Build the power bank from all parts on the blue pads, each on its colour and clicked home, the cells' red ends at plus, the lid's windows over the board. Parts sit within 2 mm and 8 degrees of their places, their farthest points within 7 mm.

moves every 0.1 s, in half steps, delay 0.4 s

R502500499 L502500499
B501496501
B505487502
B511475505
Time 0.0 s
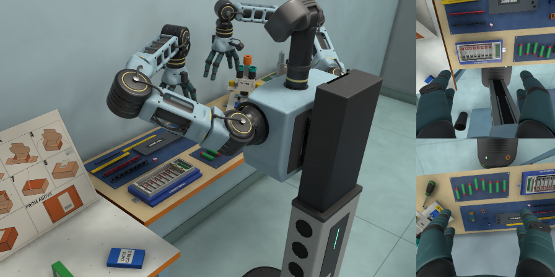C531 R517646621500600500429500430112t519434631i519566631m481566631r481434631e593603630 L479650555500600500571500570112t519566631i519434631m481434631r481566631e457609483

B516463507
R507502510 B521452509
B524445510
B525441511
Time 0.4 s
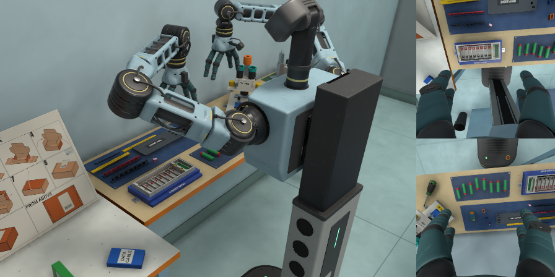C531 R518646624501600501429501429112t519434631i519566631m481566631r481434631e594603635 L480651558500600500571499571112t519566631i519434631m481434631r481566631e459609488

B525441511
B525443510
L502498496 B523448509
B519455508
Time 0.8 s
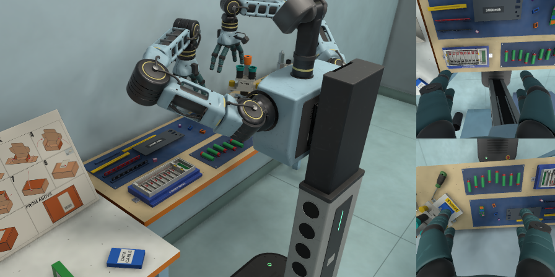C531 R525646649500600500432500427112t519434631i519566631m481566631r481434631e599603657 L489651582500600500568500573112t519566631i519434631m481434631r481566631e469609506

B514465507
B509478504
B504491502
hold
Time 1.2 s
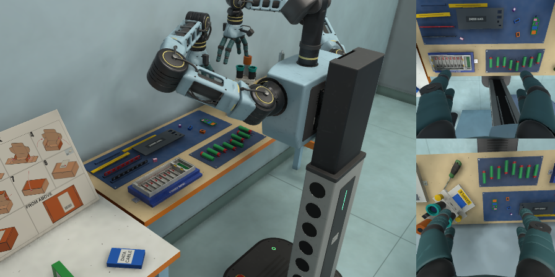C531 R530647669500600500434500425112t519434631i519566631m481566631r481434631e604603680 L496651601500600499566500575112t519566631i519434631m481434631r481566631e478609526

hold
hold
hold
hold
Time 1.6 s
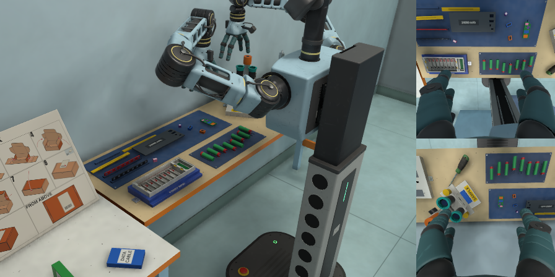C531 R531646671500600500434501425112t519434631i519566631m481566631r481434631e605603686 L497650603500600500566500575112t519566631i519434631m481434631r481566631e480609530

hold
hold
hold
L494508495500508500500t500488500i500512500m500512500r500488500
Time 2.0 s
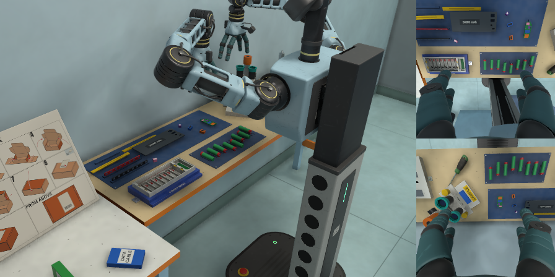C531 R531646672500600500434500425112t519434631i519566631m481566631r481434631e605603686 L497651604500600500566500575112t519566631i519434631m481434631r481566631e480609530

L483520490500518500500
L459544477500538500500t500489500i500511500m500511500r500489500
L436566465500556500500t500489499i500510499m500510499r500489499
L419584455500572500500t500489500i500511500m500511500r500489500
